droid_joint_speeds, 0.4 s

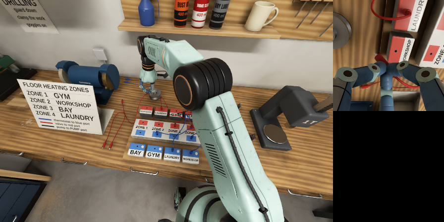R joints -34 47 55 5 77 -126, 509 380 179, -12 7 -99, -93 35 14, 1, tips 0 -12 146, 7 1 143, -8 1 143. Torso joints 313. Base. Camera 41 219 675, 57 7 -82, 13 -99 0

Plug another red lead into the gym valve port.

[0.58, -0.18, 0.39, 0.73, 0.32, -0.21, 1.00, 0.000, 0.000, 0.000, 0.000, 0.000, 0.000, 0.000, 0.000, 0.000, 0.000, 0.000, 0.000, 0.000]
